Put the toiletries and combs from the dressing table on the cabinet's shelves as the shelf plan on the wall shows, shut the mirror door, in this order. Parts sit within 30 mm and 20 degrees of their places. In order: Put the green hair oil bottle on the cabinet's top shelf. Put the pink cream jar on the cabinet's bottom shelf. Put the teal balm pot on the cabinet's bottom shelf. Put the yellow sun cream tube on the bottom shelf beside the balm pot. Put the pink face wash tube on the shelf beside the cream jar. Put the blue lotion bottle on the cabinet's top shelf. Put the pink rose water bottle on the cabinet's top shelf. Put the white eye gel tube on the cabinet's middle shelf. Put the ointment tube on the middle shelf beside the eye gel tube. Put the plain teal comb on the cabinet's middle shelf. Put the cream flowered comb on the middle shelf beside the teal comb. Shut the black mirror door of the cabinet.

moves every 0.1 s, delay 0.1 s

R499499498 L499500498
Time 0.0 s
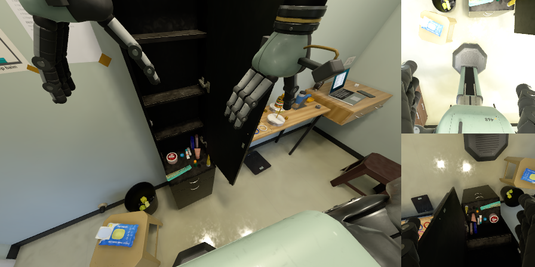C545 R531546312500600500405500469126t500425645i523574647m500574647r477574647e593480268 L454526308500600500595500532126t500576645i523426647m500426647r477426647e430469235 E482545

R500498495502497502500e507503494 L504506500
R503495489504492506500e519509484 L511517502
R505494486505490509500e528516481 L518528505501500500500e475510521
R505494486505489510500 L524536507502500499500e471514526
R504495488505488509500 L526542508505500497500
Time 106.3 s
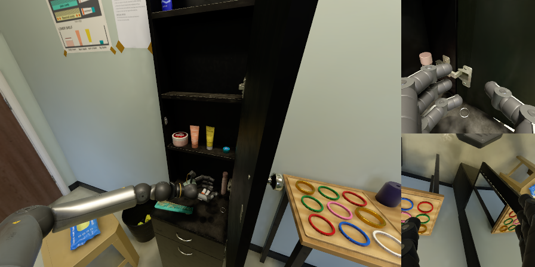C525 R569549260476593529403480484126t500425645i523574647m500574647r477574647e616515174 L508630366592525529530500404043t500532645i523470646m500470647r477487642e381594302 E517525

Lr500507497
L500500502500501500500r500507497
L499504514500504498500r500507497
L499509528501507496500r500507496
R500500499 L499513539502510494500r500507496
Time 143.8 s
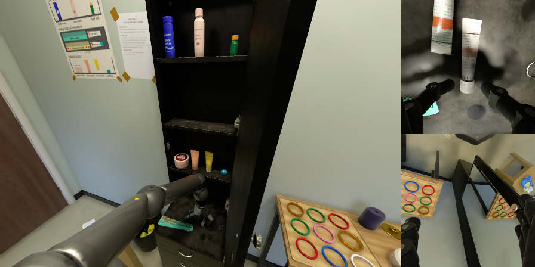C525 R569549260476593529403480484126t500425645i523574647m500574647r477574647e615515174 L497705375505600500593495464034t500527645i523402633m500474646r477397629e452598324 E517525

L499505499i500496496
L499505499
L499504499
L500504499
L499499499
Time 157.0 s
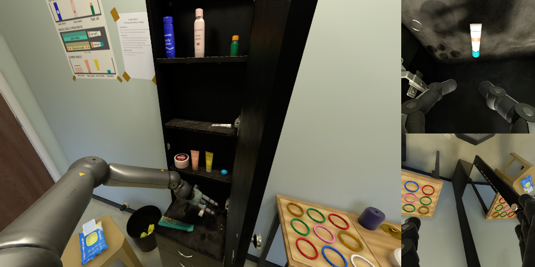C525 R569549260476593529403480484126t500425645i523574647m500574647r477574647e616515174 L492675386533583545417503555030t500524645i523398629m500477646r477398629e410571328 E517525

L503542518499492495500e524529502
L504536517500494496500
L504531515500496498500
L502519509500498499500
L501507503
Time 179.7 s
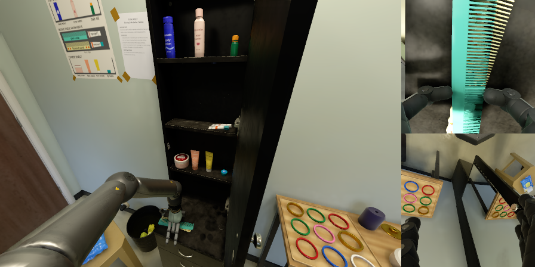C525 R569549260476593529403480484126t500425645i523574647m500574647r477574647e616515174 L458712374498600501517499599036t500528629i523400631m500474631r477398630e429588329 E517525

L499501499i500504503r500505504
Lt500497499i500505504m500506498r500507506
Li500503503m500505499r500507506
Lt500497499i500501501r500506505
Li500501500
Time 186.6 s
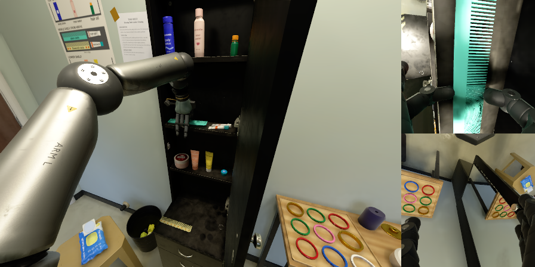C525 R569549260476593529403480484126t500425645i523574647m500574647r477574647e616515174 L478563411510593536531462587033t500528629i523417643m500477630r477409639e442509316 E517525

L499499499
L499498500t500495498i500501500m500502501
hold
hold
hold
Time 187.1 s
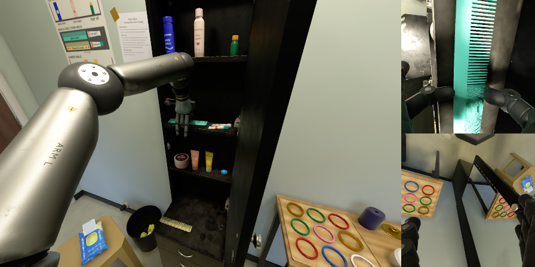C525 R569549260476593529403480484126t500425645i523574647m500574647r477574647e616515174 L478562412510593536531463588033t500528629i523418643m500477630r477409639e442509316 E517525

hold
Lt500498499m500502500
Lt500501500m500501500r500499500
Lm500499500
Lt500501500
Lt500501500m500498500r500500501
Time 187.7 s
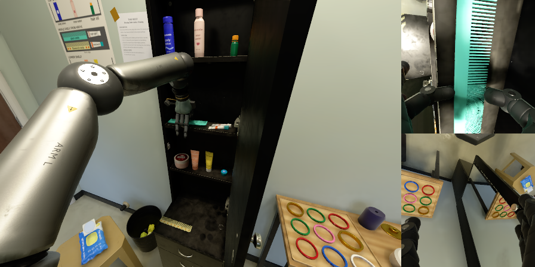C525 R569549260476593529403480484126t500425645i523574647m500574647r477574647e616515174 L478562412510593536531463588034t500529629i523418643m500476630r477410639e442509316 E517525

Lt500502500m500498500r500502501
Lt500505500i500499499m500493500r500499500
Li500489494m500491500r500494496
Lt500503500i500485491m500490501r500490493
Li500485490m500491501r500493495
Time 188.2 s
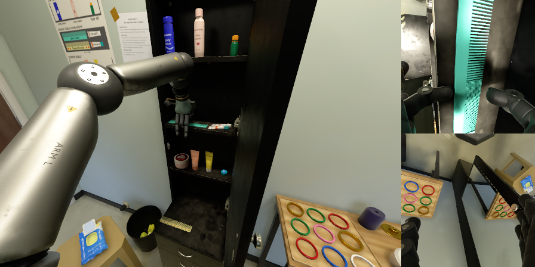C525 R569549260476593529403480484126t500425645i523574647m500574647r477574647e616515174 L478562412510593536531462587041t500532629i523416642m500473630r477410640e442509316 E517525

Li500489492r500494495
Li500493494m500493502r500496496
Li500496496
Lr500496497
L497496495i500496496r500494495
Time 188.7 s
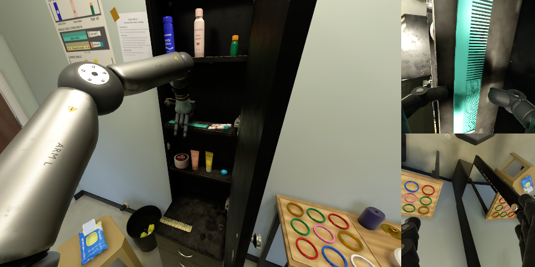C525 R569549260476593529403480484126t500425645i523574647m500574647r477574647e616515174 L478562412510593536531462587047t500534629i523400632m500468629r477403634e443509316 E517525

L496487487i500496496
L493481478i500496496m500497502
L490481469m500503500
L488486469500500499500m500505499r500499499
L489492474498499496500
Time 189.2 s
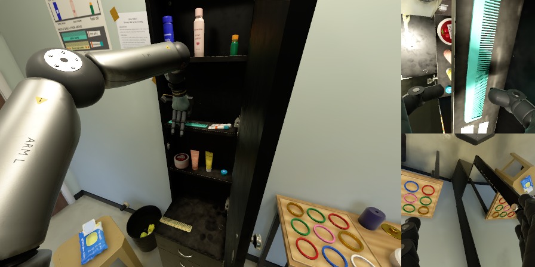C525 R569549260476593529403480484126t500425645i523574647m500574647r477574647e615515174 L476556403510593537531462587052t500533629i523402633m500464632r477398630e434504311 E517525

L492498482496496492500
L494500491495494488500i500496496r500499499
L496500496495495489500
hold
hold
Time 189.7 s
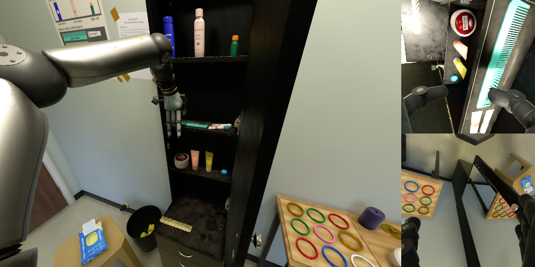C525 R569549260476593529403480484126t500425645i523574647m500574647r477574647e616515174 L473554395521592532519464591047t500533629i523402633m500468631r477399630e420504309 E517525

Li500496496
hold
Lr500498498
L499499499499499499500t500502503m500498503
L498500497496497493500t500506507m500494507
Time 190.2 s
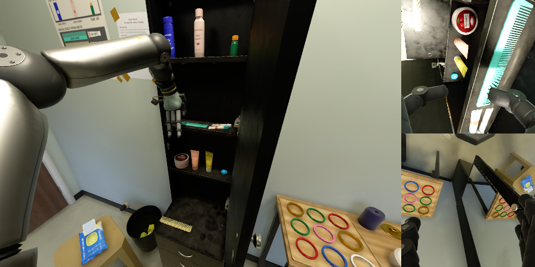C525 R569549260476593529403480484126t500425645i523574647m500574647r477574647e616515174 L473554395522592532518464592048t500534629i523403634m500468631r477399630e420504309 E517525

L498500496494494488500t500509512i500496496m500491512
L496499495492492485500t500511513m500490513
L496499495492492485500t500509509m500492509
L496500495491492486500
L497500495491492486500i500496497
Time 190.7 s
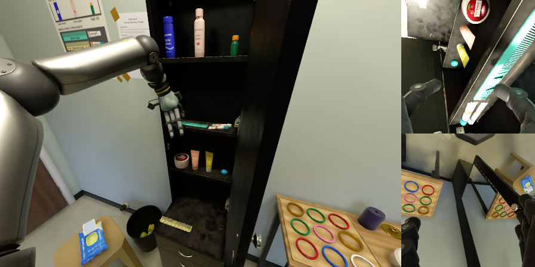C525 R569549260476593529403480484126t500425645i523574647m500574647r477574647e616515174 L472554393537589525501473596072t500545643i523403634m500455645r477399631e413509310 E517525

L497500496491492486500
L497500496491492486500
L497500495490492486500t500499500i500496496
L496499494490493487500
L496499493490493487500i500496497
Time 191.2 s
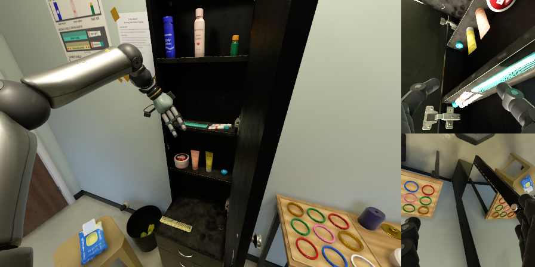C525 R569549260476593529403480484126t500425645i523574647m500574647r477574647e616515174 L471554391556581517481492598076t500548645i523400632m500454646r477399631e403518312 E517525

L497500492491494488500
L498501494494496493500
L499499497i500499499
hold
hold
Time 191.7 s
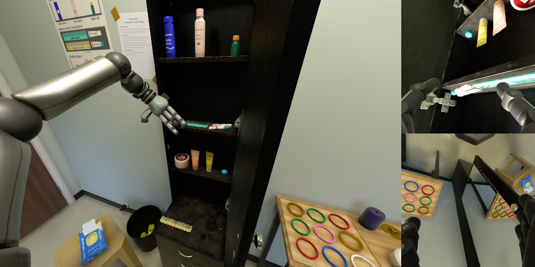C525 R569549260477593529403480484126t500425645i523574647m500574647r477574647e616515174 L470554389567573513473509596076t500548645i523397629m500454646r477399631e396524312 E517525

hold
hold
L505498504
L512497508
L515503509
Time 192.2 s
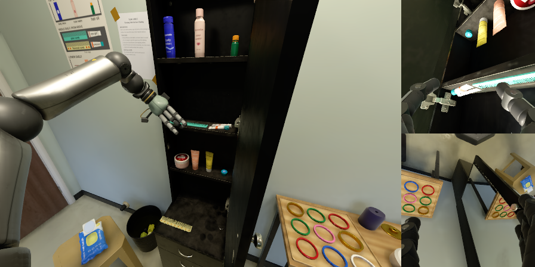C525 R569549260477593529403480484126t500425645i523574647m500574647r477574647e616515174 L471554390567573513473508596076t500548645i523398629m500454646r477399631e397524312 E517525

L513508508501500500500
L507506504
hold
L499499498
hold
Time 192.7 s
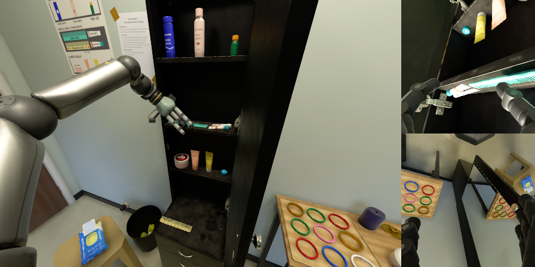C525 R569549260476593529403480484126t500425645i523574647m500574647r477574647e616515174 L476556393567573513473508596076t500548645i523398629m500454646r477399631e401524315 E517525

hold
hold
L500501499
L500502499
L499504498
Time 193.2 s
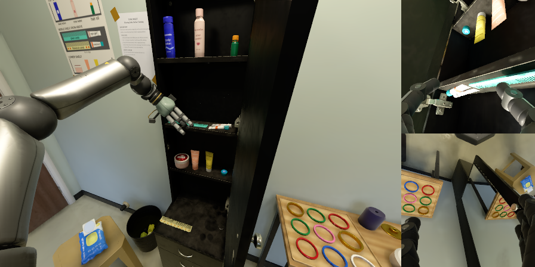C525 R569549260476593529403480484126t500425645i523574647m500574647r477574647e616515174 L476557393567573513473508596076t500548645i523398629m500454646r477399631e401524315 E517525

L499504498
L500504499
L500504499
L500505499
L500505499
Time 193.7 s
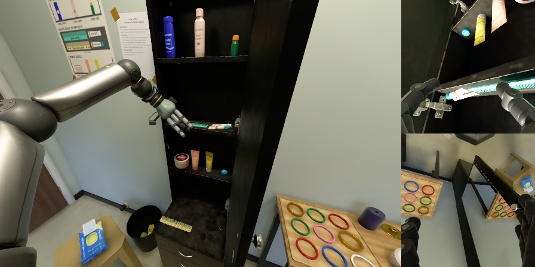C525 R569549260477593529403480484126t500425645i523574647m500574647r477574647e616515174 L476559393567573513473508596076t500548645i523398629m500454646r477399631e400526315 E517525

L499504499e499499499
L500499499e502500501
hold
L500499499
hold
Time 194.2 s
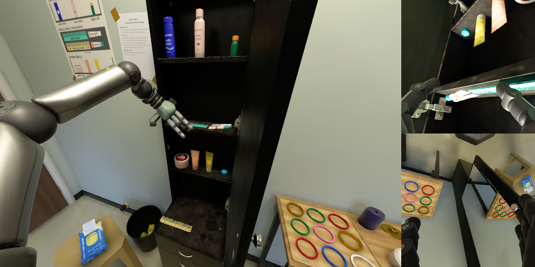C525 R569549260477593529403480484126t500425645i523574647m500574647r477574647e616515174 L476560394567573514473507596076t500547645i523398629m500454646r477399631e399527316 E517525

hold
hold
hold
L499501499
L499502499
L500503501
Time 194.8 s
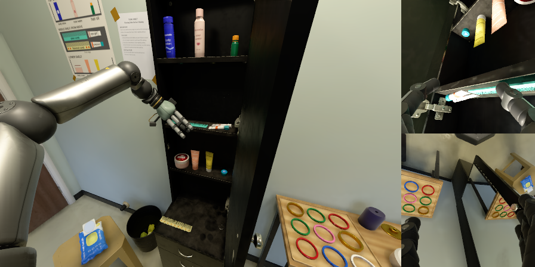C525 R569549260477593529403480484126t500425645i523574647m500574647r477574647e616515174 L476560393567573513473507596075t500547645i523398629m500454646r477399631e399527315 E517525

L502503505
L504502509t500501500
L505502513
L505502514t500502500
L506502514
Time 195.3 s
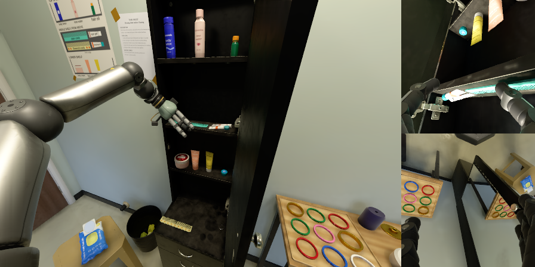C525 R569549260477593529403480484126t500425645i523574647m500574647r477574647e616515174 L477560397567573514473507596074t500546645i523398629m500454646r477399631e403526317 E517525

L505502514t500503500
L505502514
L505502512
L504502510t500504500
L502502506
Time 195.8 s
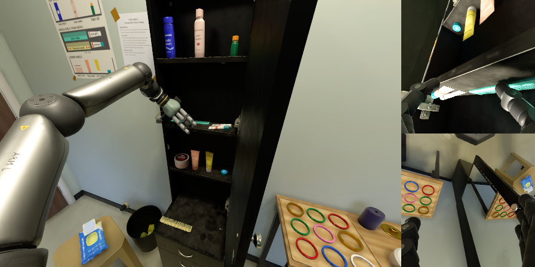C525 R569549260477593529403480484126t500425645i523574647m500574647r477574647e616515174 L480560405567573514473507596075t500546645i523398629m500454646r477399631e414524321 E517525

hold
hold
hold
L493495494t500504500
L485487489
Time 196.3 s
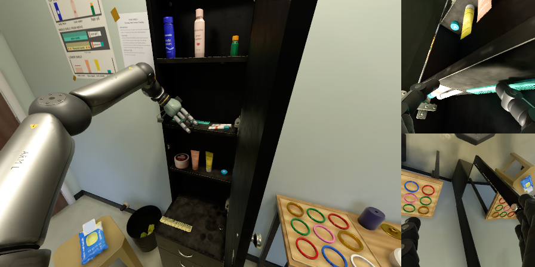C525 R569549260476593529403480484126t500425645i523574647m500574647r477574647e616515174 L480560406567573514473507596075t500547645i523398629m500454646r477399631e417524322 E517525

L479479484500502501500t500501500
L477478480500503502500t500499500
L480482480501504502500t500498500
L483488483501504502500e494485489
L490494491500503502500e499489492
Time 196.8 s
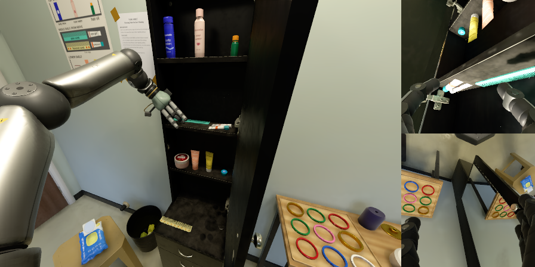C525 R569549260477593529403480484126t500425645i523574647m500574647r477574647e616515174 L470551398566574511477506597077t500549645i523398629m500454646r477399631e411518316 E517525

hold
L500500499t500499500
hold
L499499496m500502500r500498498
L493502489502503502500t500496498m500506496
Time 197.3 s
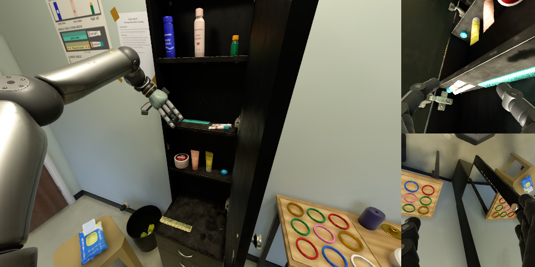C525 R569549260476593529403480484126t500425645i523574647m500574647r477574647e616515174 L468550396565575510479506598076t500548645i523398629m500454646r477399631e410515314 E517525

L487509482503506504500t500492493m500509491
L485524482503509506500t500490489m500510487r500498498
L488539484503512507500t500489486m500505492
L492548488503514509500t500496494m500503493
L494549490504515510500t500499497m500503496
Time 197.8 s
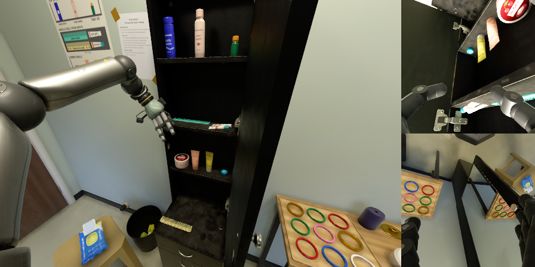C525 R569549260477593529403480484126t500425645i523574647m500574647r477574647e616515174 L462563389559581504494499600052t500536634i523398629m500466635r477400631e402517311 E517525

L495549491505515510500
L495549491505514510500t500500499
L496551490504513511500t500499498
L496551491504512511500t500498498m500499500e501515509
L497550492505509511500t500499503i500502501m500504499r500499499e500516509
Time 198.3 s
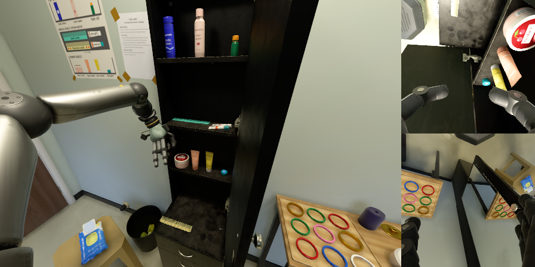C525 R569549260477593529403480484126t500425645i523574647m500574647r477574647e616515174 L459591384542591498521493597048t500535630i523398629m500469631r477400631e401522314 E517525

L496551492505507511500t500501502i500500499m500500499r500498498e498520509
L496551491504506511500t500499500i500499499m500501499e499520509
L496551491503504511500t500499497m500498500r500496496e503518510
L496551491503502511500t500499498i500499500e505521511
L497550492502500510500t500499498e506522511
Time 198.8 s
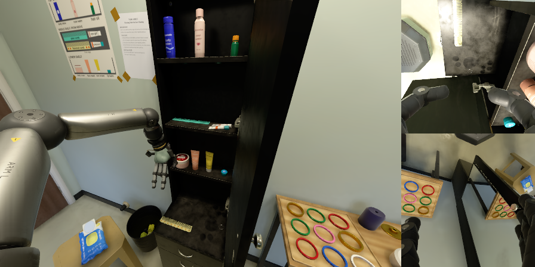C525 R569549260477593529403480484126t500425645i523574647m500574647r477574647e616515174 L457620380522598500534492594047t500534630i523397629m500469630r477400632e400532318 E517525

L496551492501499510500
L496551492501498509500e511522512
L496552491500497508500e510528512
L496550491500498507500e513529512
L496551492500498506500e513525510
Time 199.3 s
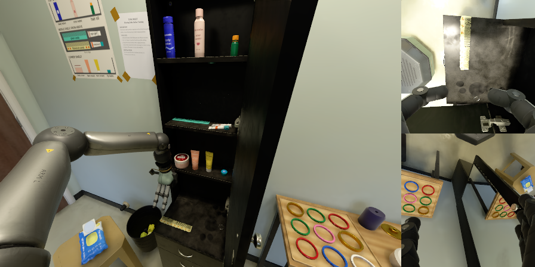C525 R569549260477593529403480484126t500425645i523574647m500574647r477574647e616515174 L454648376505600501533497594046t500533629i523397629m500468630r477400632e404545324 E517525

L496551492500498505500
L497551492
L499551493
L502549494
L506544495
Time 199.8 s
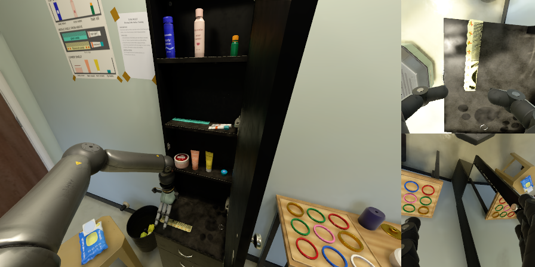C525 R569549260477593529403480484126t500425645i523574647m500574647r477574647e616515174 L453676372499600501531500595046t500533629i523397629m500468630r477400632e410560329 E517525

L511536497
L515526500
L511513501
hold
hold
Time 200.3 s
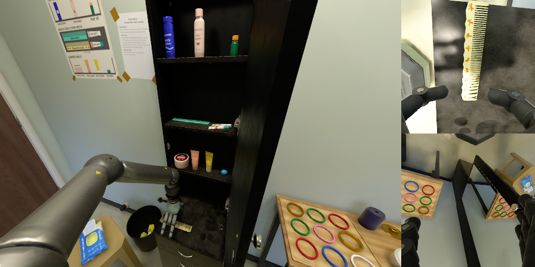C525 R569549260476593529403480484126t500425645i523574647m500574647r477574647e616515174 L458691372499600501531500595046t500533629i523397629m500468630r477400632e419571330 E517525

L499499499
L499502499
L499514501
L499527503500499500500
L499533504
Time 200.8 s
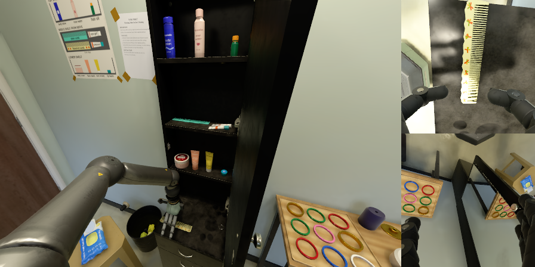C525 R569549260476593529403480484126t500425645i523574647m500574647r477574647e616515174 L458695372499600501531499595046t500533629i523397629m500468630r477400632e420573331 E517525

L499531505500499499500e513529497
L499525504
L498519503
L499509502
L499503500
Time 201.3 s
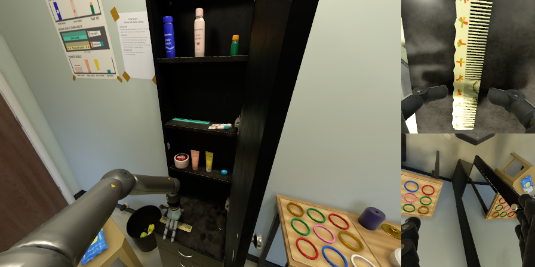C525 R569549260477593529403480484126t500425645i523574647m500574647r477574647e616515174 L458709375500600500530500596046t500533629i523397629m500468630r477400632e426585329 E517525

hold
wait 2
L499501500
L499503500
L500504499
L501504499
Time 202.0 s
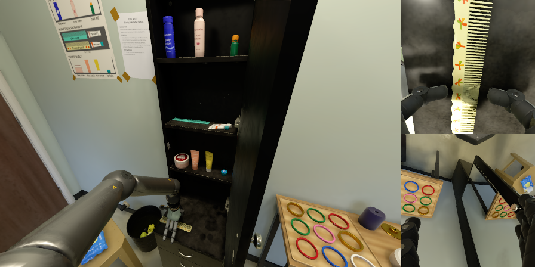C525 R569549260476593529403480484126t500425645i523574647m500574647r477574647e616515174 L457710375499600501530499596046t500533629i523397629m500468630r477400632e427586329 E517525

L500505499
L499505499
L499504499
L500499499t500501501m500500501
hold
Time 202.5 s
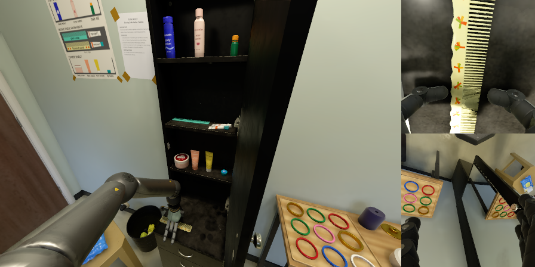C525 R569549260476593529403480484126t500425645i523574647m500574647r477574647e616515174 L457713375499600501530499595046t500533629i523397629m500468629r477400632e429588329 E517525

L499499500
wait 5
L500500499m500500501
Lt500499500
hold
hold
Lm500502500r500497497
Lt500496499m500505500
hold
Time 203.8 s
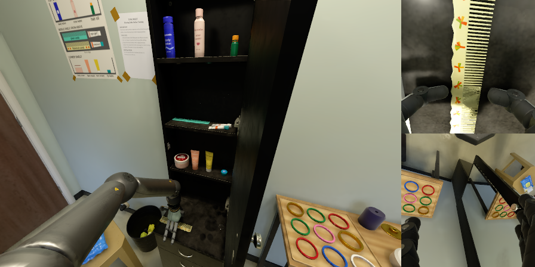C525 R569549260476593529403480484126t500425645i523574647m500574647r477574647e616515174 L457712375499600501530500595046t500533629i523397629m500469631r477400632e429588329 E517525

Lm500505500
Lt500495500m500505500
Lt500495500m500505500
Lm500505500
L499500499t500496500m500505500
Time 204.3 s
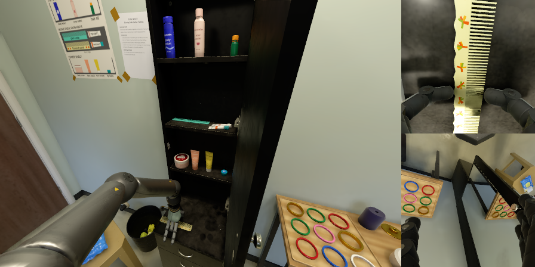C525 R569549260476593529403480484126t500425645i523574647m500574647r477574647e616515174 L458712375499600501530500595034t500528629i523397629m500476630r477401632e429588329 E517525

L499500499t500501500m500501500r500497497
Lt500499499i500502502m500504498r500499499
Li500506505m500505498r500502502
Lt500497499i500508506m500506498r500504503
Li500507506r500505503
Lt500496499i500506505r500504503
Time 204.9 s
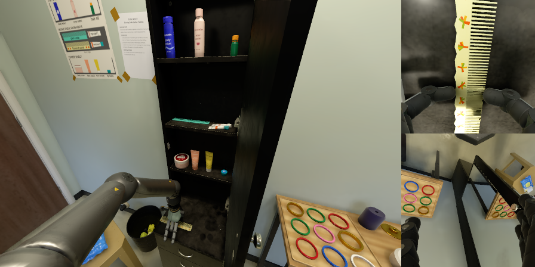C525 R569549260476593529403480484126t500425645i523574647m500574647r477574647e616515174 L458712375500600501530499595032t500527629i523404635m500478630r477405635e428588329 E517525

Li500507505m500505499r500506504
Li500504503r500507504
Li500501501r500505503
Lr500505503
Lr500506504
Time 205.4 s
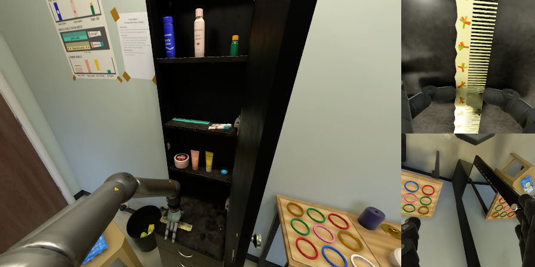C525 R569549260476593529403480484126t500425645i523574647m500574647r477574647e616515174 L457712375499600501530500596031t500527629i523409639m500478630r477410639e428588329 E517525

L500499500
L500491500r500505503
L500480500
L499467501
L499456500
L501449500m500506498r500502501
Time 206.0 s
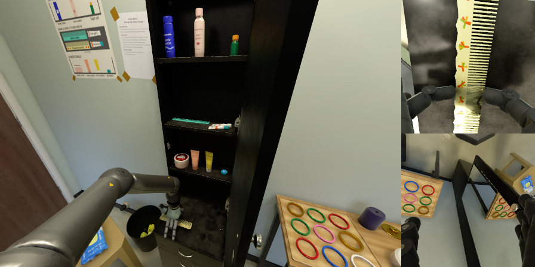C525 R569549260476593529403480484126t500425645i523574647m500574647r477574647e616515174 L457705375499600501530499596031t500527629i523409638m500478631r477415642e424582330 E517525

L502446501
L503444502500500501500
L503444502
L504444502501500501500e493468499
L505445502502500501500e495468498
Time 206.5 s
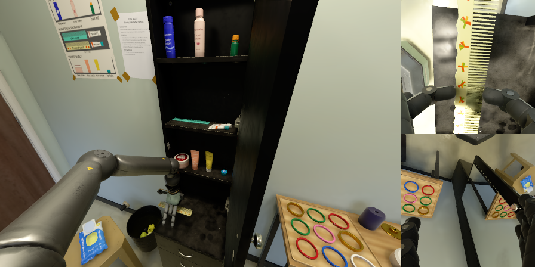C525 R569549260476593529403480484126t500425645i523574647m500574647r477574647e616515174 L459676376499600502530499596031t500527629i523409638m500478631r477417643e415565330 E517525

L504446502502500501500e499469498
L505445503502500502500e499470497
L506445503502500501500
L506447503503501501500
L505446503503501501500e504466494
